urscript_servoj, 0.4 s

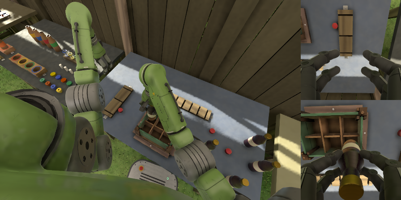R joints -45 -7 74 50 110 159 77, 394 113 214, 0 0 -100, 20 98 0, 29, tips 20 -21 146, 18 23 146, -18 23 146, -18 -22 146. L joints 29 7 91 21 76 -165 -56, 494 424 312, 0 -1 -100, 22 98 -1, 42, tips 19 29 147, 18 -29 147, -18 -29 147, -18 29 146. Torso joints 773. Base. Camera 98 24 805, 49 16 -85, 32 -95 0
servoj([-0.7844, -0.1149, 1.2879, 0.8667, 1.9203, 2.7726, 1.3417]) # right
rq_move(197) # right
set_thumb([0.020, -0.021, 0.146]) # right
set_index([0.018, 0.023, 0.146]) # right
set_middle([-0.018, 0.023, 0.146]) # right
set_ring([-0.018, -0.022, 0.146]) # right
servoj([0.5038, 0.1249, 1.5826, 0.3604, 1.3227, -2.8811, -0.9764]) # left
rq_move(170) # left
set_thumb([0.019, 0.029, 0.147]) # left
set_index([0.018, -0.029, 0.147]) # left
set_middle([-0.018, -0.029, 0.147]) # left
set_ring([-0.018, 0.029, 0.146]) # left
set_torso([0.773])
set_base([0.000, 0.000, 0.0000])

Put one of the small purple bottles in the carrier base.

servoj([-0.7842, -0.0992, 1.0397, 1.0084, 2.1227, 2.5351, 1.5446]) # right
rq_move(227) # right
set_thumb([0.018, 0.001, 0.137]) # right
set_index([0.020, -0.010, 0.131]) # right
set_middle([-0.016, -0.010, 0.131]) # right
set_ring([-0.016, 0.010, 0.131]) # right
servoj([0.5041, 0.1265, 1.5895, 0.3520, 1.3223, -2.8805, -0.9775]) # left
set_middle([-0.018, -0.029, 0.146]) # left
set_torso([0.772])
